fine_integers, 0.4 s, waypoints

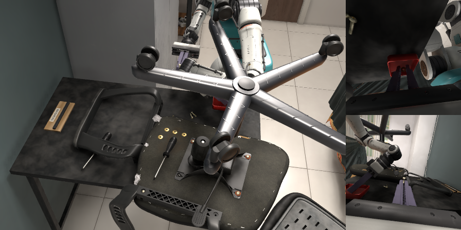R 293 187 847, 26 97 0, 97 -26 0, 4. L 95 311 767, -67 -6 -74, 2 -100 6, 18. Base. Camera 383 1456 1845, -4 -70 -72, -100 3 2
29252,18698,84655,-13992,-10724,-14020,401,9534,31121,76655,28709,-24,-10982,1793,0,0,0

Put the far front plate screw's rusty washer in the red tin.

29249,18701,84659,-13992,-10728,-14020,0,9595,31105,76678,28786,32,-11000,3293,-3,-2,-3
